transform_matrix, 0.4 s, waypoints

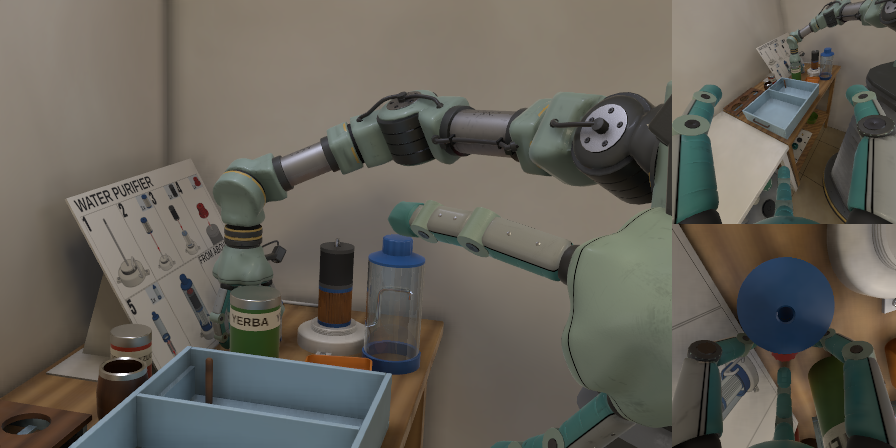R 267 -750 26, 0 0 -100, 8 100 0, 54, tips 0 -36 146, 30 17 147, -30 17 146. L 468 70 355, -13 -95 -28, -94 3 34, 142, tips 0 82 147, 71 -41 147, -71 -41 147. Base. Camera 781 390 498, -50 -84 -22, -86 50 4
right matrix: -0.996 0.084 -0.004 0.267 0.084 0.996 0.001 -0.750 0.004 0.001 -1.000 0.026; gripper: 0.054; thumb: 0.000 -0.036 0.146; index: 0.030 0.017 0.147; middle: -0.030 0.017 0.146
left matrix: 0.312 -0.941 -0.129 0.468 -0.305 0.029 -0.952 0.070 0.900 0.337 -0.278 0.355; gripper: 0.142; thumb: 0.000 0.082 0.147; index: 0.071 -0.041 0.147; middle: -0.071 -0.041 0.147
base: 0.000 0.000 0.000

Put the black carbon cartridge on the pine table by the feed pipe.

right matrix: -0.995 -0.079 -0.057 0.266 -0.070 0.987 -0.145 -0.750 0.068 -0.140 -0.988 0.194; gripper: 0.079; thumb: 0.000 -0.048 0.146; index: 0.041 0.024 0.146; middle: -0.041 0.024 0.146
left matrix: 0.311 -0.942 -0.128 0.468 -0.303 0.029 -0.952 0.070 0.901 0.335 -0.277 0.355
